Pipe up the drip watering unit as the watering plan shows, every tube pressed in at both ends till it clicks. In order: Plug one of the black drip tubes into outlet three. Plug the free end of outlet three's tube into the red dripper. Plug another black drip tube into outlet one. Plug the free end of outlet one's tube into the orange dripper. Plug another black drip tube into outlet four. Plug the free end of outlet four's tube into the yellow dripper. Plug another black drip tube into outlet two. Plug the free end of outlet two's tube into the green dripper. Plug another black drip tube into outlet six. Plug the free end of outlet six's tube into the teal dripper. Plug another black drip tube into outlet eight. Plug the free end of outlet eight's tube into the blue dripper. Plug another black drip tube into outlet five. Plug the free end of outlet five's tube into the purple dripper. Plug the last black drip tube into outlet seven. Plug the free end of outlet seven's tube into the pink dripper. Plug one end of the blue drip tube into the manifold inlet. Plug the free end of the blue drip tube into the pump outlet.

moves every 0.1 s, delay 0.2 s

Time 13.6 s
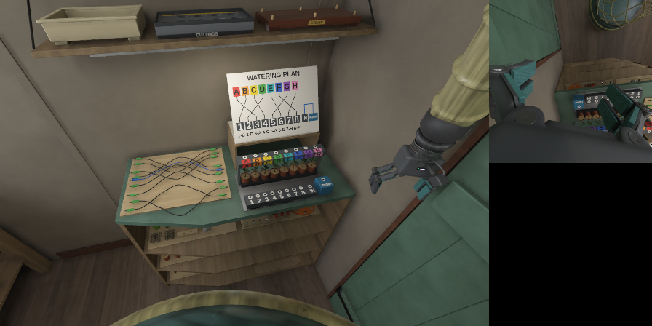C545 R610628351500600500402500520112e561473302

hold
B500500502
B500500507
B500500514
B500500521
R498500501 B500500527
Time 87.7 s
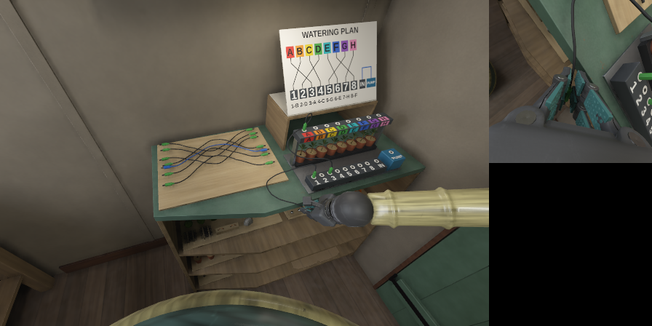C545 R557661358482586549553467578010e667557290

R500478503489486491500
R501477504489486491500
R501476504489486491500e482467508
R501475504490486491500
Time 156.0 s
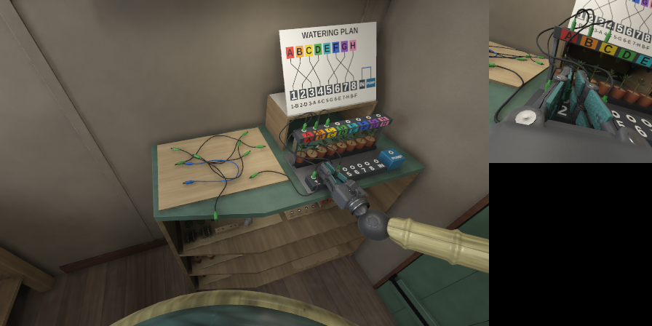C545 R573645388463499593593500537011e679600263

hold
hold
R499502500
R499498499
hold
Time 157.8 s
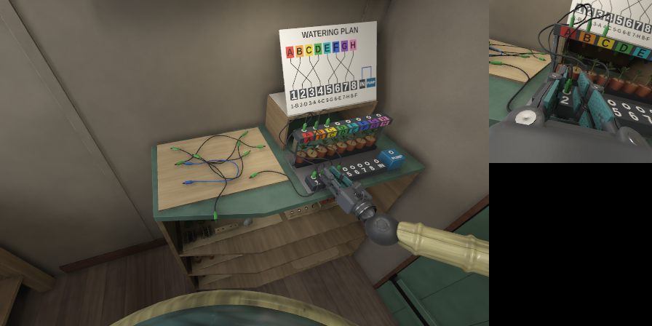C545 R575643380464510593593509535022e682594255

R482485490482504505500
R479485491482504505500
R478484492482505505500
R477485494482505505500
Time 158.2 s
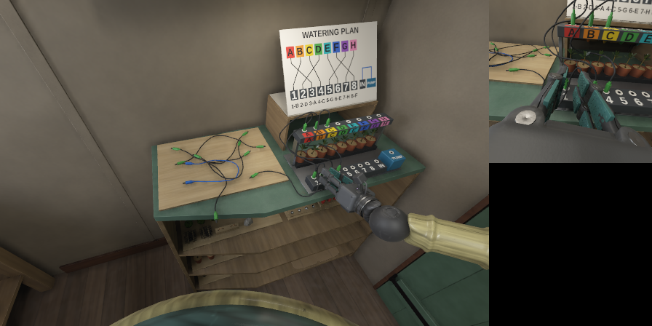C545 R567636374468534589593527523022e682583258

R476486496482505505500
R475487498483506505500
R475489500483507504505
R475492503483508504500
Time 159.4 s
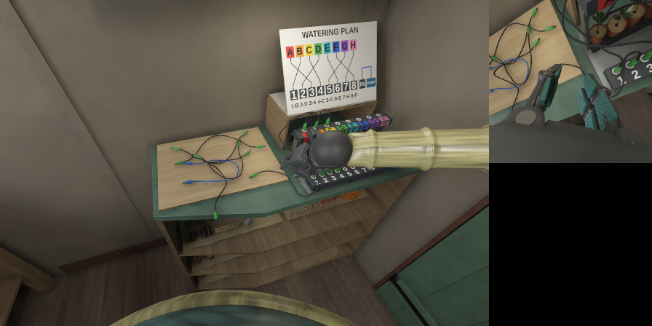C545 R538630380486583554585538463041e654552307

R477507517485511500506
R477508517486511500500
R477508517486511500505
R477508517485511500500
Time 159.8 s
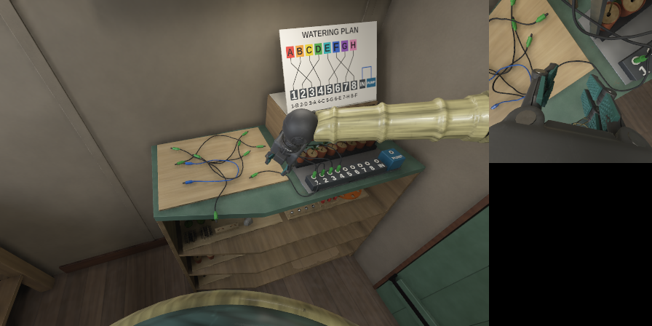C545 R527634389494594533576526440057e639549322

R477510517485511500504e467511527
R478512516486511500500
R481515514487510500500
R487519509490509499500
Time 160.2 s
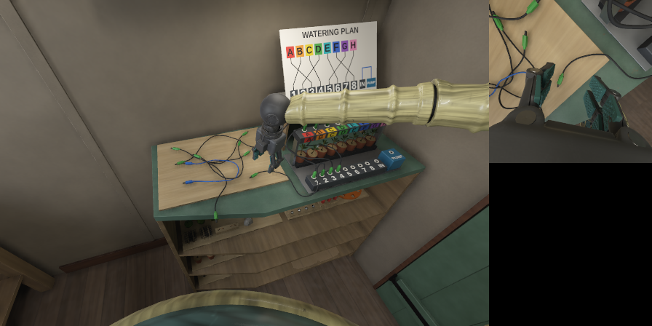C545 R518638395498599514565512425063e624553334

R493522505492507499500
R498517502495505499500
R500511500498503499500
R500506499
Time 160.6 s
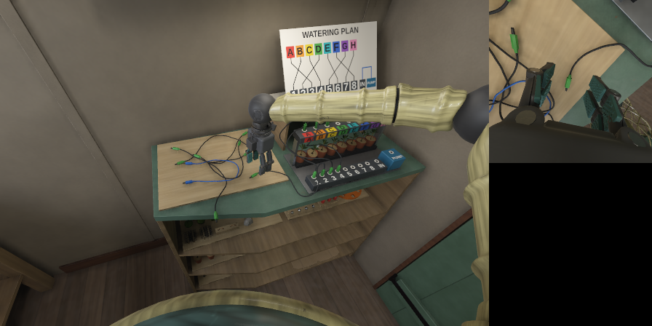C545 R515647398500600501556501417063e616558340

R500503500500500500500
hold
R500500500
hold
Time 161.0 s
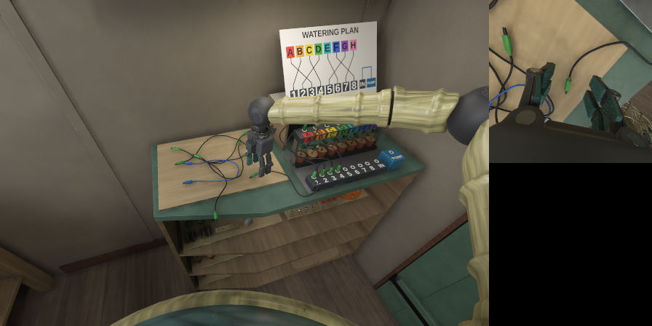C545 R515649398500600500556500417063e615559340

hold
R500506501500497500485
R500512501500494500481
R500515501500495500500
R500513500500497500500
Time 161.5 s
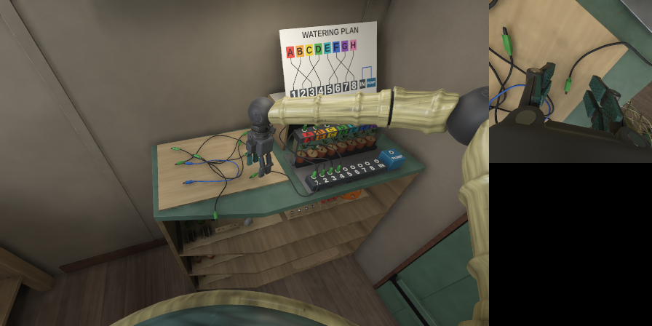C545 R515651398500600500559500420044e615561341

R500509499
R500505500
R500503500
R500502500
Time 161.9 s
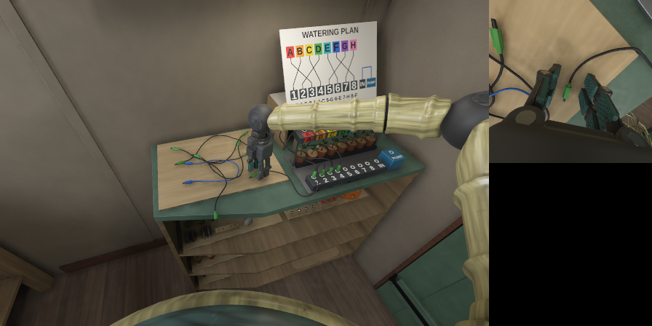C545 R515655398500600500562500421044e614563341

hold
R500500500500500500460
R500500500500500500460
R500500500500500500460
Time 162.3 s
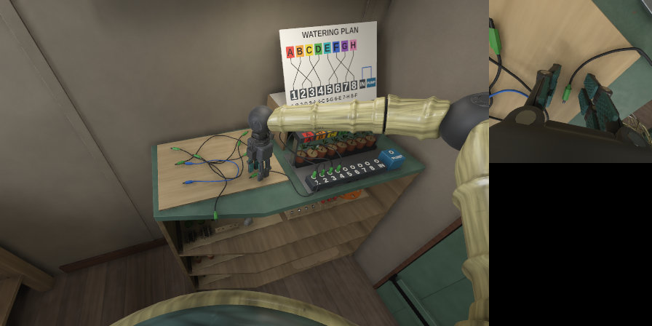C545 R515656398500600500562500421042e614563341

R500501499500500500476
hold
R499500500
hold
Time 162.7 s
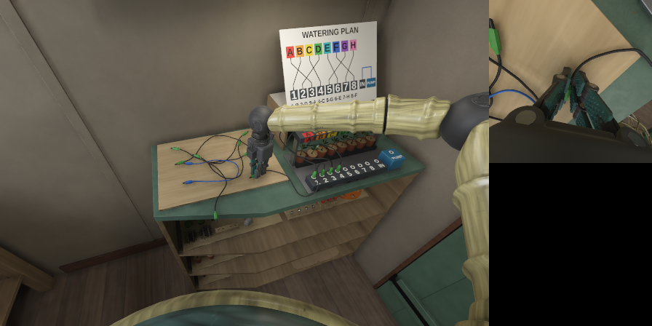C545 R515656398500600500562500421011e615563341

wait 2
R501485500503498499500
R504469500506497498500e507479493
R510457496510495497500e515472487
R516455490513493496500
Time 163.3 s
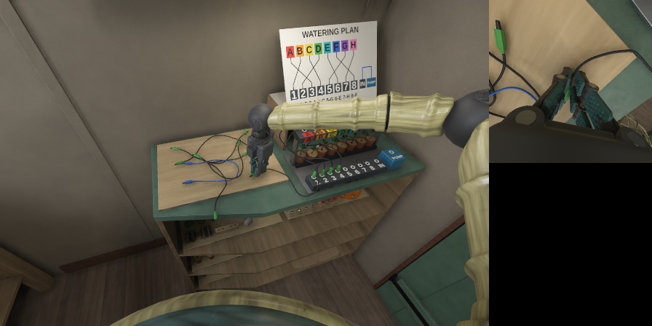C545 R516649398502600505563503423011e616558340

R522456484514493495500
R525459480514493495500
R527461478515492495500
R529464478515492494500e531475467
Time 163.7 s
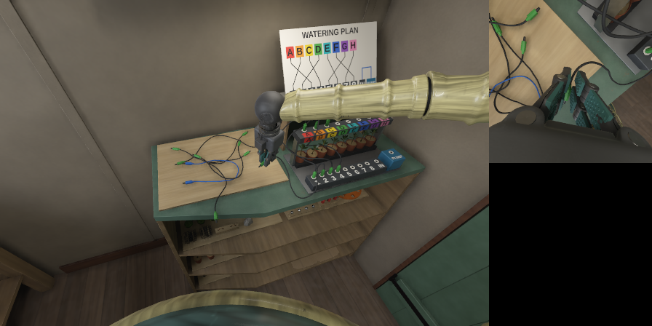C545 R526629391507595529573515434011e627543329

R532468483515493494500e530482467
R534471489515493493500e531485466
R537475495515493493500
R539479500515493493500
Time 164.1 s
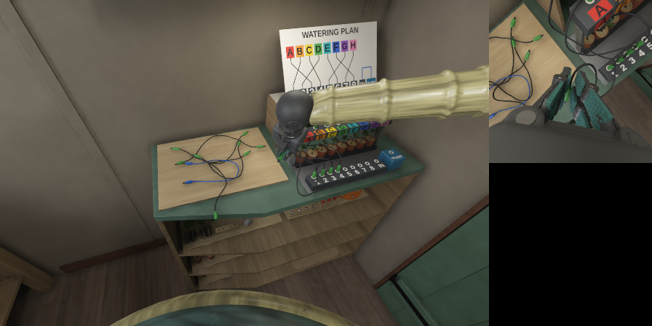C545 R538616385510587549581522446011e641534314

R541482506515493493500
R543485511515494492500
R544487513515494492500
R544487514515494492500
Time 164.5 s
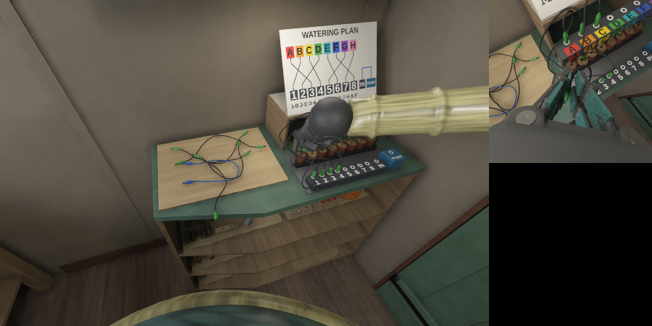C545 R559607387512570571589523461011e654534299

R545487514516494492500
R544488515516494493500
R541488516516494493500
R538489518516494492500
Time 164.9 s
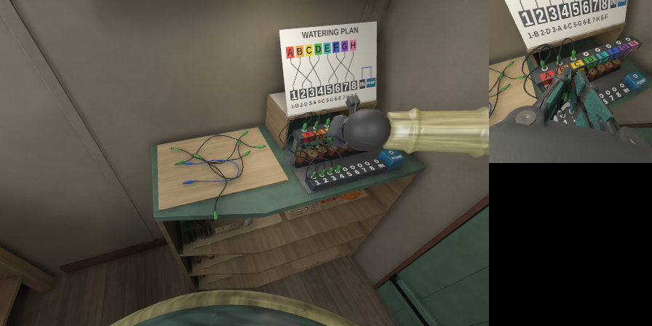C545 R578602394511550586595520475011e667541282

R531491523516494492500
R523494528516494492500
R511497535516495492500e502524509
R502500541516495492500e496521521
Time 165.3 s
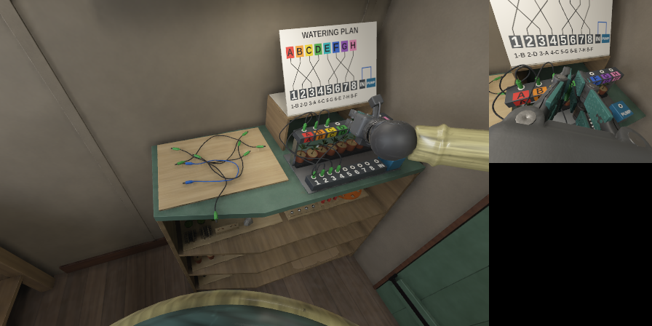C545 R590598403508531595598514487011e673549274

R495504543515495492500e491520529
R492508540514496493500e489521531
R492516530512497494500
R495521519508498496500
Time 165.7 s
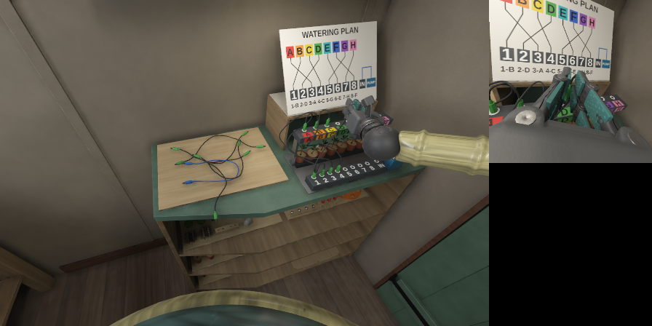C545 R589599420504509600600504495011e670558284

R498518510505499498500
R498511505
R498505502
hold
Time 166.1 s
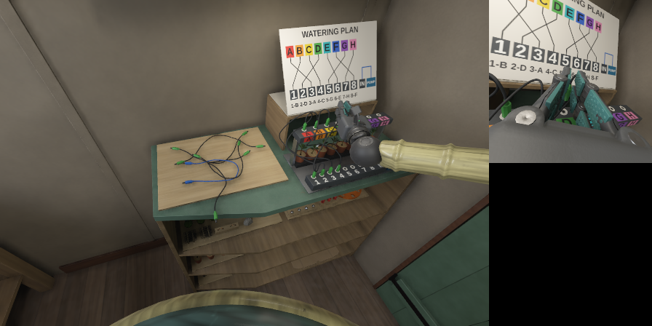C545 R588606426502500600600500498011e668565290

hold
R500500500
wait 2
R506504498500499499500
R511509497
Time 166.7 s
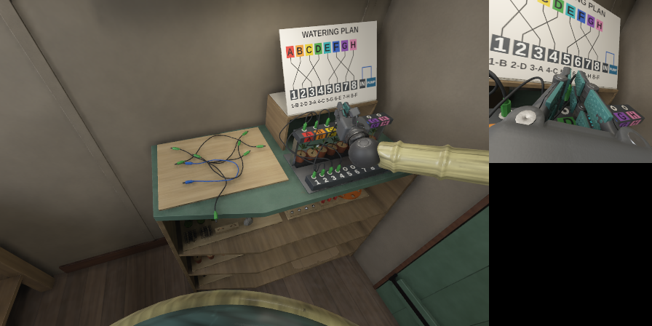C545 R588607426502500600600500498011e668565291

R506510499501499500500
R498508502
R490504505
R486500506
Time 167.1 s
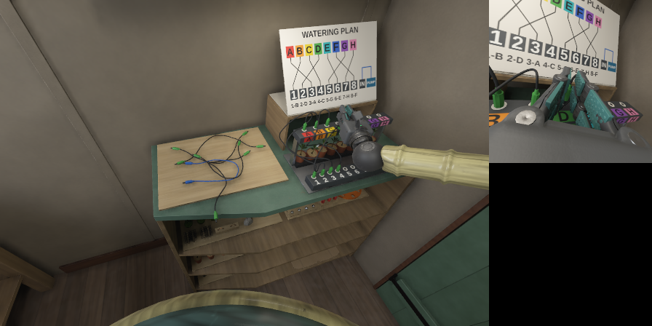C545 R590611426501499600600500499011e669567289

R487499506
R491500504
R500499500
R508498495
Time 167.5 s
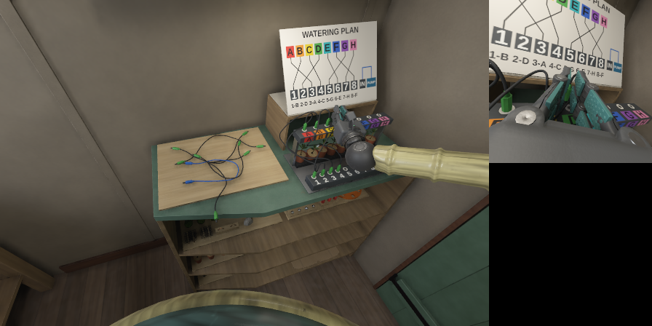C545 R586611428501499600600500499011e667567294

R511498494
R509499495
R504501498
R500503499
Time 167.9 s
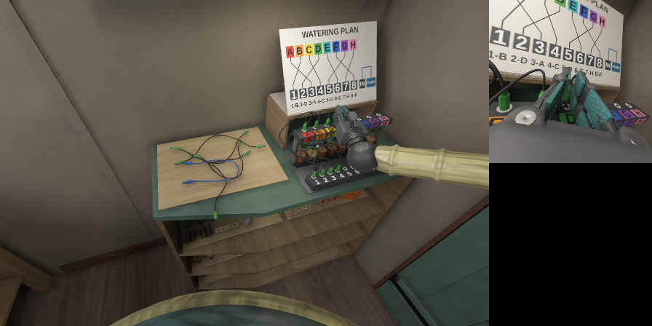C545 R589610427501499600600500499011e669567290

R499504500
R499505500
hold
R500503501
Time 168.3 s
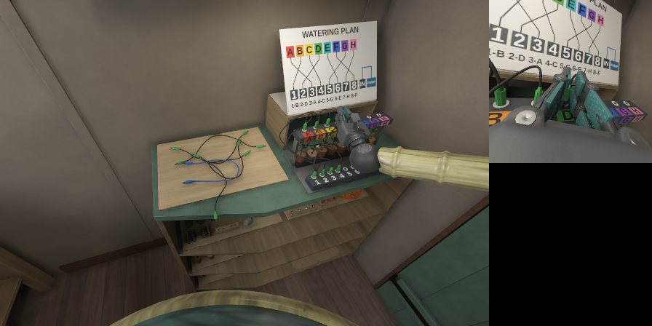C545 R590612426501499600600500499011e669568290

hold
hold
R500504501
R500505501
R500505501
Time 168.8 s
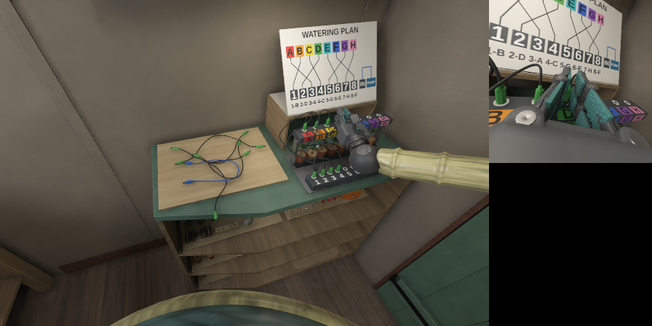C545 R590612426501499600600500499011e669568290

hold
hold
R500506501
R500509501
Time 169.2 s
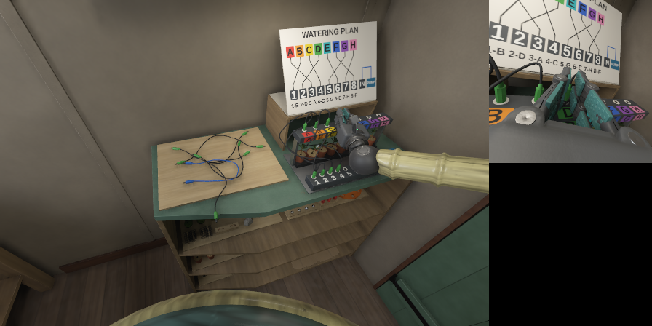C545 R590613426501499600600500499011e669569291

R500510501
R500511501
hold
R500507501
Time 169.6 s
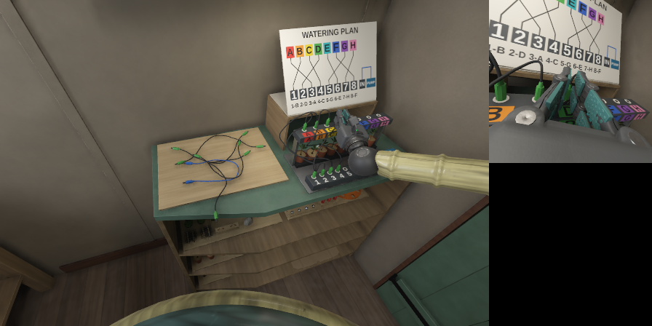C545 R590614426501498600600500499011e669570291

hold
hold
R499503500
R498499500
R498498499
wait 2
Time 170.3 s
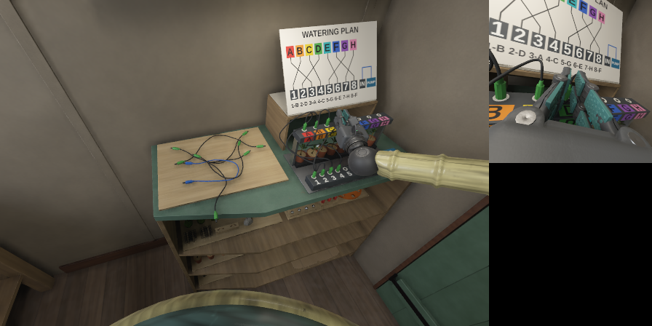C545 R590614426502499600600500498011e668569290

R498499499500500500510
hold
hold
hold
hold
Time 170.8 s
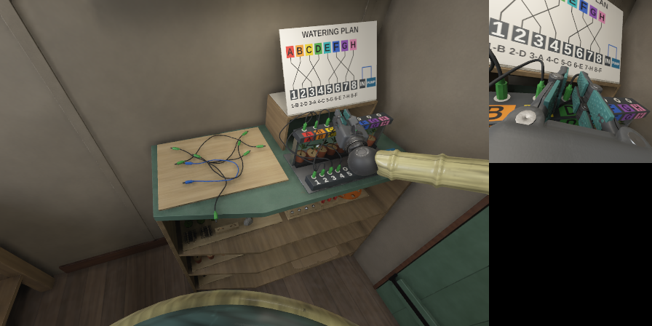C545 R589614426502499600600500498021e669569291

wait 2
R498498484497500497500
R497494467494499494500
R494486456491499491500
R490480454488498488500
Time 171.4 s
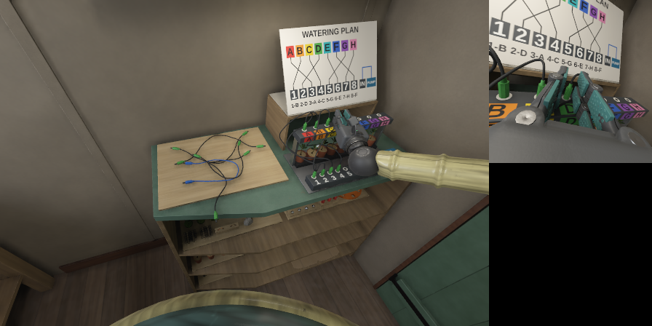C545 R589614421501502600600496499021e671566285

R486477456487497486500
R484476459487497486500
R479480463486497486500
R472485468486496486500
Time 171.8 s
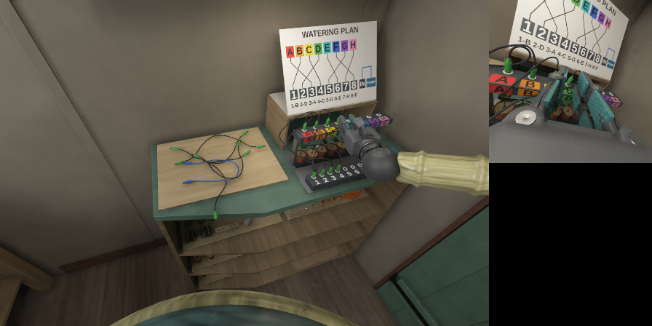C545 R585605402500519598598479504021e674551274

R463492474486494487500
R457498478486493487500
R452503481487493487500
R449507484487493488500
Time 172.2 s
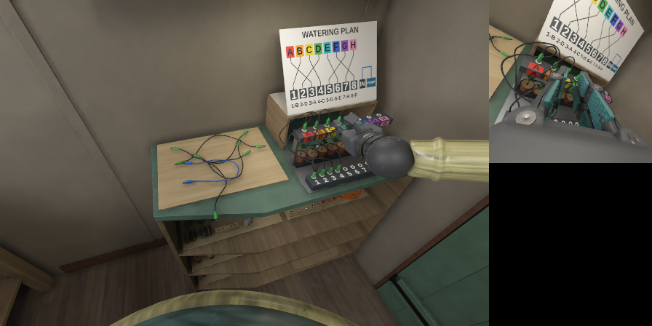C545 R570600387498540592589460520021e666532277

R447509486486492488500
R448509486486492488500
R448509485487492488500
R449509486487491488503
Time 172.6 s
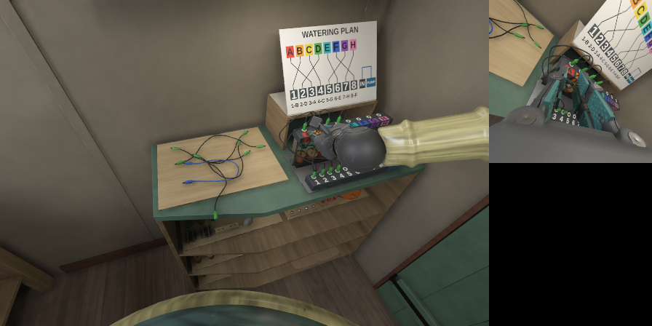C545 R551603381497555583579450536021e646512292

R451510492486491489500
R454513498486491490507
R460516508487489490500
R466518517487488491506
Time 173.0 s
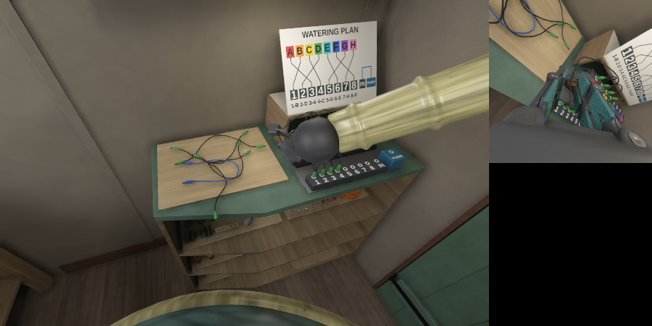C545 R527609377499573569562447557028e620497305

R472521527487488493500
R476523534487487494507
R480525539487486494500
R482525540488486495507
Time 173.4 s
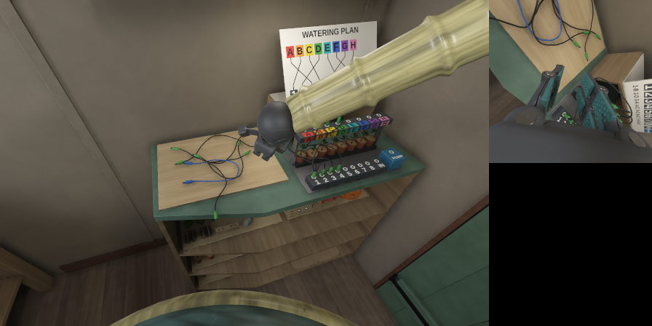C545 R515617386498583555546452575038e602497316

R482525541488487495500
R482525541488487495507
R483526541488487495500
R484526540488486495506
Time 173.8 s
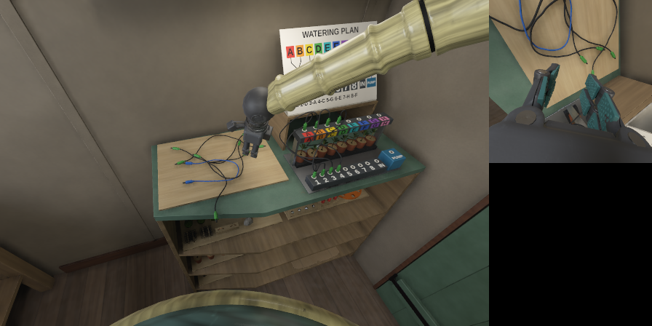C545 R507628404496593537525465590053e593511331

R489525540488486495500
R496524540489486495500
R508523536489487496500
R520520532490488497500
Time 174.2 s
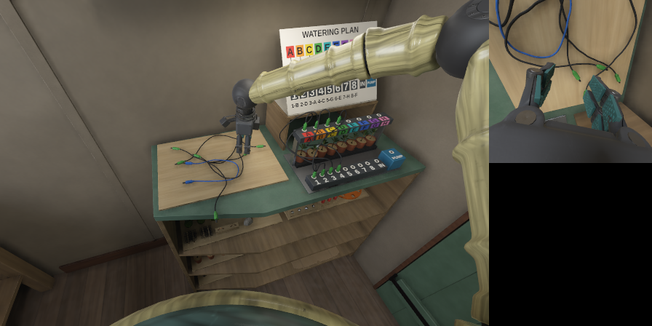C545 R501640424498599515501485599063e586534344

R527515525492490499500
R527511518494492500500
R519506511497495500500
R511504506499497499500
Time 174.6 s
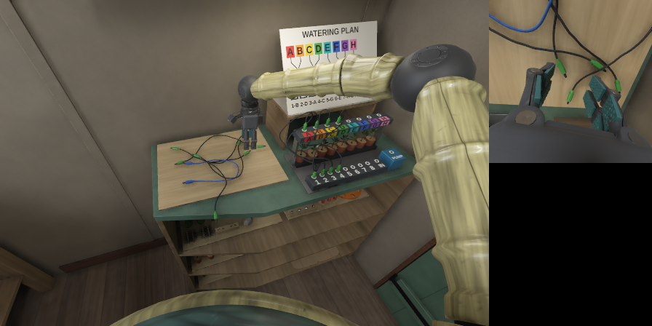C545 R509647434499600502486498599063e585549349

R505502503
hold
R500500500500500500500
R500499500
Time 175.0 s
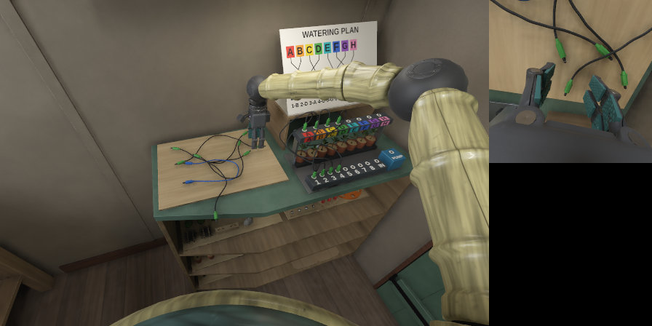C545 R514648437500600500482500598063e586551350

hold
hold
R500505501500503500474
R501510502500506499460
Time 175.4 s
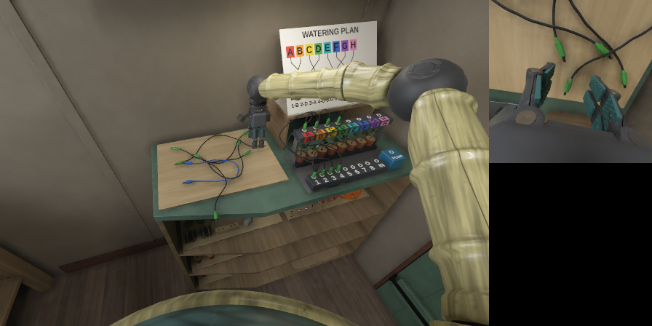C545 R514648437500600499482500598063e586551350

R501514503500505499460
R501513502501504500476
R501510501
R501507500500501500500
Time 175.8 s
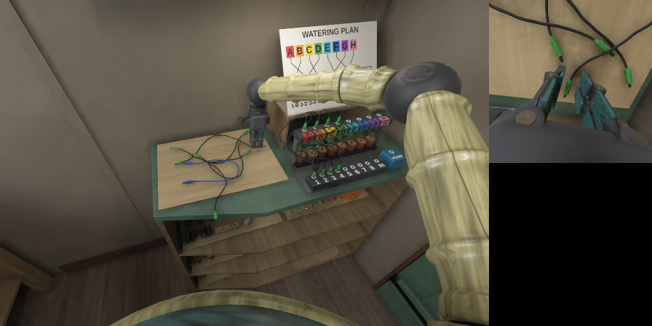C545 R514653438500600499489501599018e585554351

R499505500
R499503500
hold
hold
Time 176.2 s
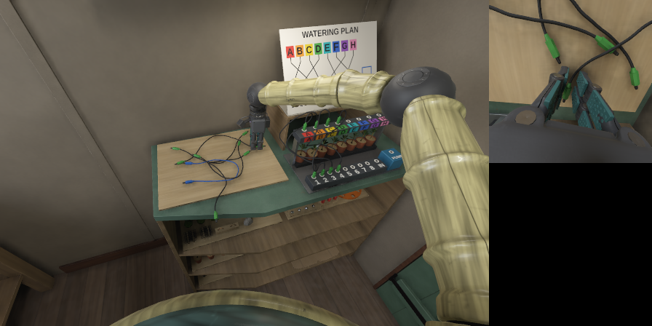C545 R514656438500600500490500600018e584555351

R500501500500500500482
hold
hold
hold
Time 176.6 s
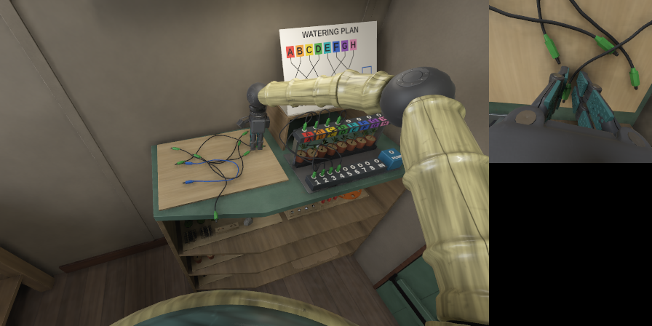C545 R514656439500600500490500600011e584555351

hold
hold
R495485499502502502500
R490468497503505504500
R485455493504507506500
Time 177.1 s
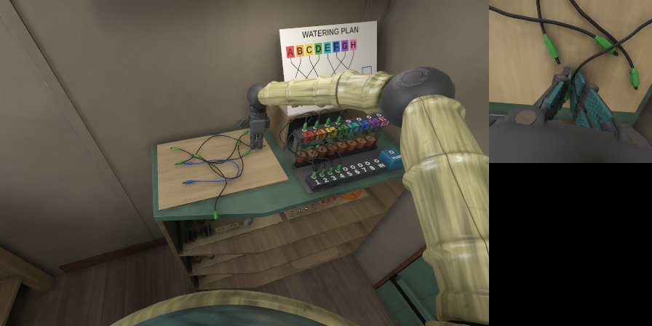C545 R514654438499600501492499600011e585554350

R482450489505509507500
R482449486506510509500e517463485
R482449484506510510500e518463483
R483449483506510510500e518466482
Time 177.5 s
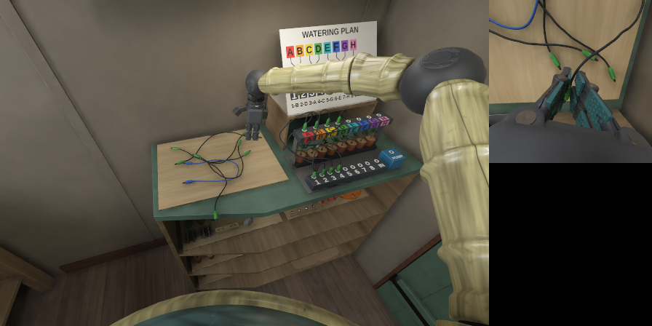C545 R506633434489599510505491599011e591540345

R482450482505510510500e516468481
R482450482505510510500
R481449483506510510500
R482449483506510510500
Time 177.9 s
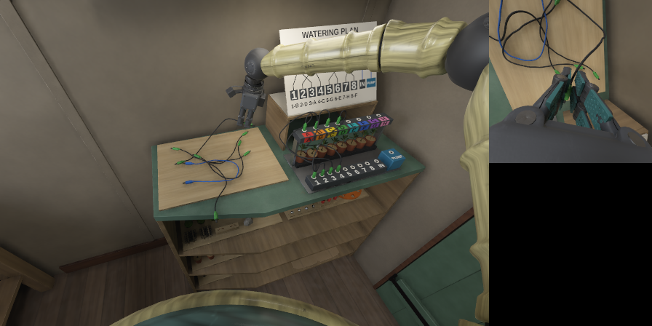C545 R499611426478595521522484596011e598525337

R482450482505510511500
R482450482505510511500
R482450483504509511500e505469477
R482450482504508512500
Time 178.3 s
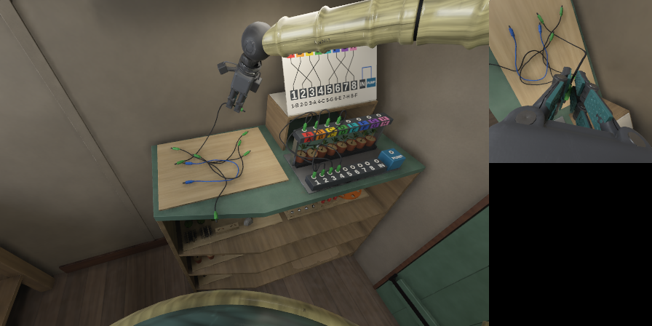C545 R491589419467588534540480590011e602511327

R482450482504508513500
R483450482503508513500
R483449481503508513500
R482450481503508513500
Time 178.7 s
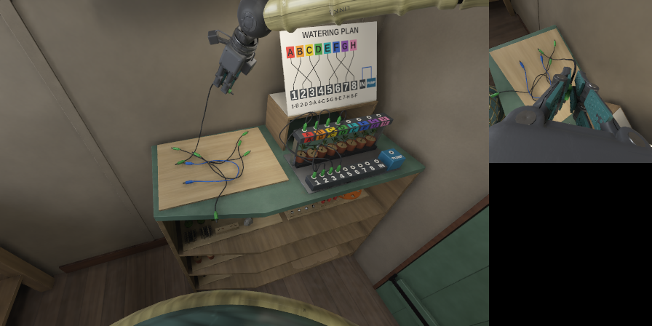C545 R483567411457579543554484583011e604499317

R482451481503508513500
R483451482503508513500e495470471
R484453483503507512500e492470470
R486459485503506511500
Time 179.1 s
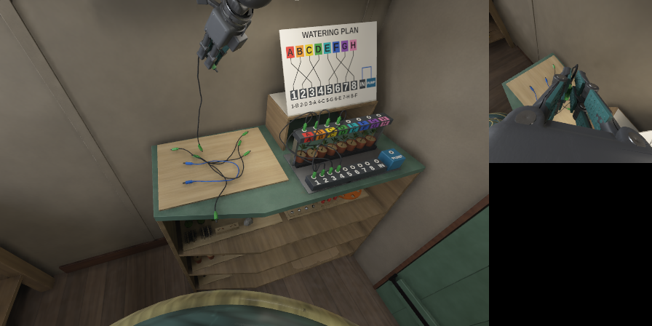C545 R475546403448567553567493574011e603487305

R488468488502505509500
R492479492501503506500
R496487496501502503500
R498494499
